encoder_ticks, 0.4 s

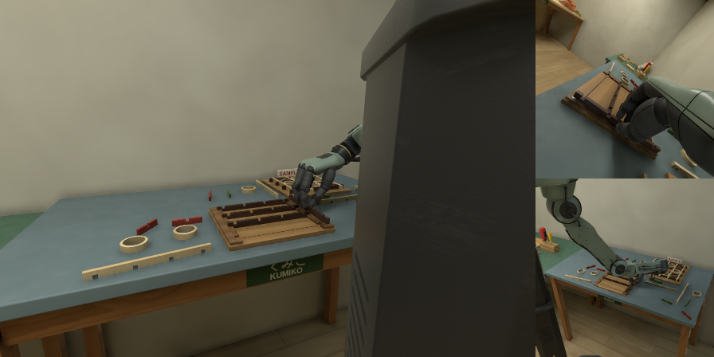R joints -2 27 51 49 -107 -118, 500 175 42, -18 29 -94, -51 79 34, 5, tips 20 43 148, 31 68 149, 8 66 150, -13 48 75. Torso joints 776. Base. Camera -245 153 278, 96 18 -22, 18 -98 0
2022,2350,2633,2609,827,705,5,20,43,148,31,68,149,8,66,150,-13,48,75,776,0,0,2048

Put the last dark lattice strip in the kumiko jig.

2023,2346,2645,2611,820,712,0,20,48,147,30,66,149,8,63,149,-13,50,71,776,0,0,2048
